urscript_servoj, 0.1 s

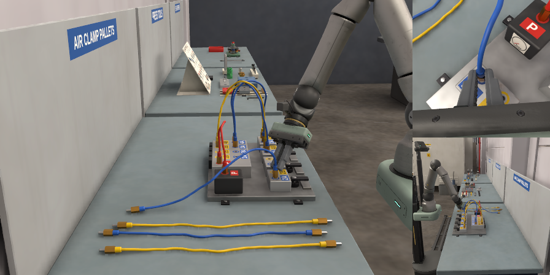R joints 53 23 31 139 72 28 -143, 430 -28 87, 41 50 -76, 77 -64 0, 10. Torso joints 488. Base. Camera 587 1189 552, 3 -95 -30, -100 -3 -2
servoj([0.9186, 0.4089, 0.5346, 2.4263, 1.2611, 0.4964, -2.4935])
rq_move(231)
set_torso([0.488])
set_base([0.000, 0.000, 0.0000])

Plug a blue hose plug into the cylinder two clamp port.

servoj([0.9053, 0.4354, 0.5369, 2.4243, 1.2781, 0.4569, -2.5095])
rq_move(255)
set_torso([0.487])
set_base([0.000, 0.000, 0.0002])
